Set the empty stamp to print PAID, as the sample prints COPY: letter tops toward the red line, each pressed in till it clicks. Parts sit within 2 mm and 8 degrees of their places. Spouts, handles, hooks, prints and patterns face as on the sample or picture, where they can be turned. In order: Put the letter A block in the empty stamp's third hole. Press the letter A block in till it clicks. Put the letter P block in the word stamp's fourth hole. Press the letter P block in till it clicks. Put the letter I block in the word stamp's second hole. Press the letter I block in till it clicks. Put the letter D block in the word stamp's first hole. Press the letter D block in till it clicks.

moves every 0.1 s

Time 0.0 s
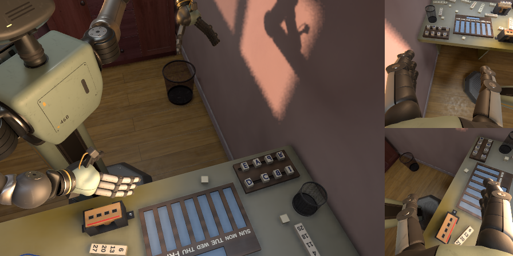C553 R444671342551566555574500433126t500425645i523574647m500574647r477574647e343647271 L503660468529564429407503464126t500576645i523426647m500426647r477426647e419648546

R499499500 L499499500t500499500i500498499m500502500r500498499
Lt500503497i500486493m500503500r500486493
Lt500493502i500485492m500516504r500485492
Lt500491503i500485492m500516504r500485492
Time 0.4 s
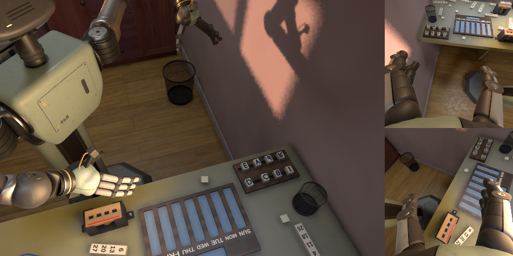C553 R444671342550566555574500433126t500425645i523574647m500574647r477574647e343647270 L503660468529564429407503464121t500574645i523414641m500435649r477414641e419648546

Lt500489504i500486491m500516504r500486491
Lt500491502i500487490m500516502r500487490
Li500489491m500516502r500489491
Lt500495501m500516501
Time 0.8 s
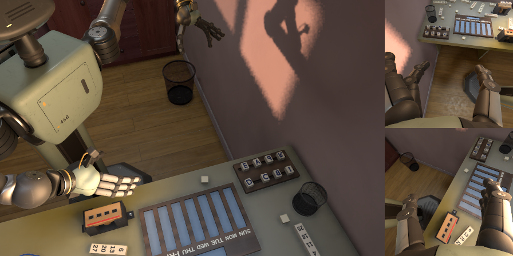C553 R444671342550566555574500433126t500425645i523574647m500574647r477574647e343647270 L503660468529564429407503464092t500564648i523399630m500454652r477399630e419648546

Lt500494501m500516500
Lt500493501m500516499
Lt500493500m500516498
Lt500493500m500513498
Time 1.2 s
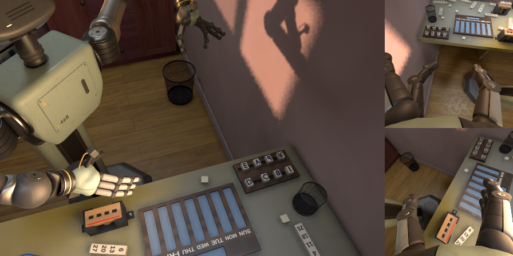C553 R444671342550566555574500433126t500425645i523574647m500574647r477574647e343647270 L503660468529564429407503464066t500557649i523397628m500473651r477397628e419648546

Lt500492500m500509498
Lt500491499m500507498
Lt500491499m500505498
L498499500t500491498m500504498
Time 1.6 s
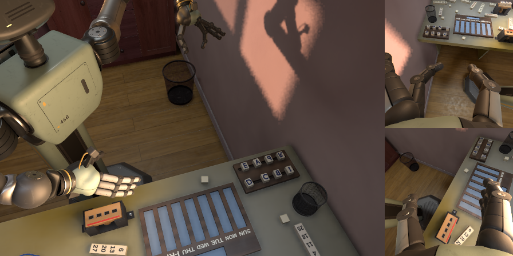C553 R444671342550566555574500433126t500425645i523574647m500574647r477574647e343647270 L503660468529564429407503464048t500547648i523397628m500482648r477397628e419648546

L497499500t500491498m500502498
Lt500492498
Lt500494498
hold
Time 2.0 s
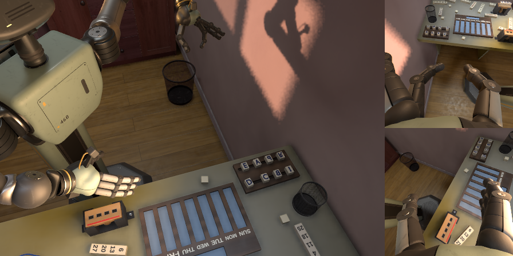C553 R444671342550566555574500433126t500425645i523574647m500574647r477574647e343647270 L503660468529564429407503464037t500538645i523397628m500483647r477397628e419648546

hold
Rt500499498i500508497m500500499r500508497
Rt500501500i500515493m500492503r500515493
Rt500507503i500515492m500484505r500515492
Rt500510503i500514491m500484504r500514491
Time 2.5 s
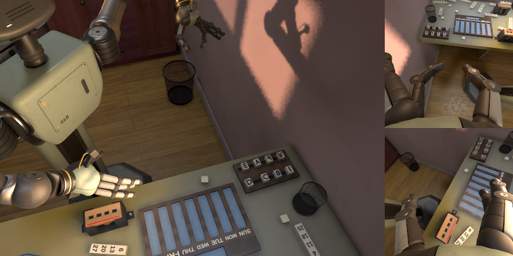C553 R444671342550566555574500433123t500426645i523586641m500567649r477586641e343647270 L503660468529564429407503464036t500537645i523397628m500483647r477397628e419648546

Ri500514490m500484503r500514490
Ri500513490m500484503r500513490
Rt500505501i500510492m500484502r500510492
Rt500505501m500484501
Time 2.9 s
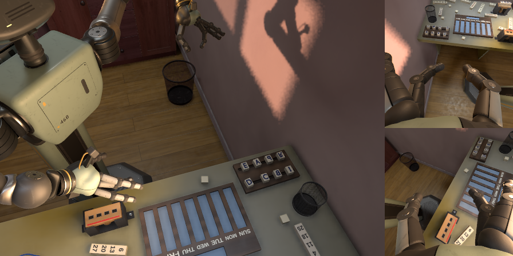C553 R444671342550566555574500433095t500435648i523601630m500547653r477601630e343647270 L503660468529564429407503464036t500537645i523397628m500483647r477397628e419648546

Rt500506501m500484500
Rt500506500m500485499
Rt500507500m500488498
Rt500508500m500491498
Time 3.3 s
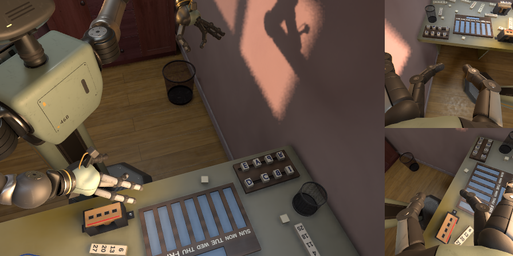C553 R444671342550566555574500433073t500440648i523603628m500531653r477603628e343647270 L503660468529564429407503464036t500537645i523397628m500483647r477397628e419648546

Rt500509500m500493498
Rt500510499m500494498
R498499500t500510499m500495498
R497499500t500510498m500495498
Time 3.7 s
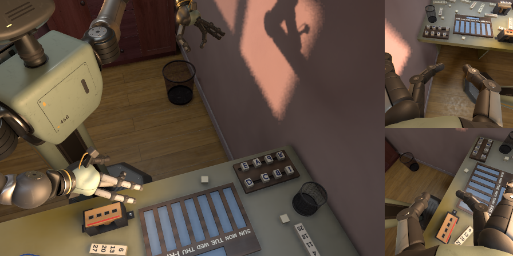C553 R444671342550566555574500433054t500450648i523603628m500522650r477603628e343647270 L503660468529564429407503464036t500537645i523397628m500483647r477397628e419648546

Rt500510498m500496498
Rt500508498m500496498
Rt500505498
hold
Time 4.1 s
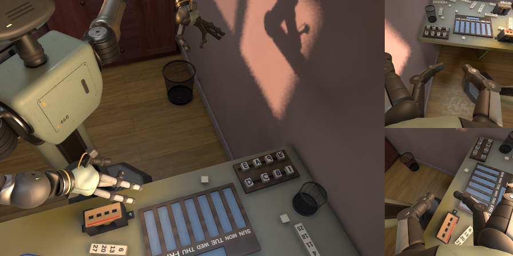C553 R444671342551566555574500433038t500461646i523603628m500517647r477603628e342647271 L503660468529564429407503464036t500537645i523397628m500483647r477397628e419648546

R499498500 L499498500
R499495500e500495500 L499494500e500495500
R499490500e500490500 L498489500e500490500
R498484500e500485500 L498484501e500485500
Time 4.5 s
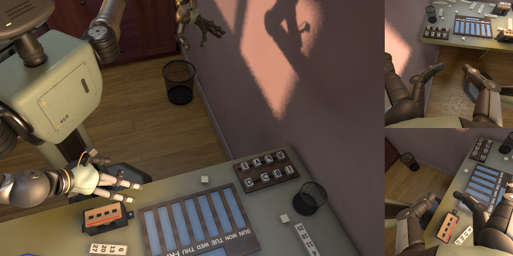C553 R444669342551566555574500433036t500462645i523603628m500516647r477603628e342645271 L503657468529564429407503464036t500537645i523397628m500483647r477397628e419646546

R498480501e501481500 L499480500e501481500
R499476500e502480500 L499476500e503479500
R499477500e502481500 L499476500e503480500
R499481500e501482500 L499480500e501482500
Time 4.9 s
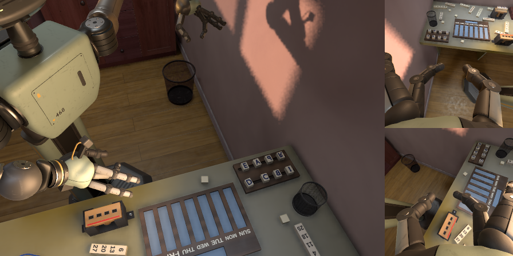C553 R444659342550566555574500433036t500462645i523603628m500516647r477603628e343637271 L503648468529564429407503464036t500537645i523397628m500483647r477397628e419638546

R499482500e500483500 L498482500e501482500
R498480500e500481500 L498480500e500481500
R498479500e500480500 L499479500e500480500
R499481500e500482500 L499481500e500481501
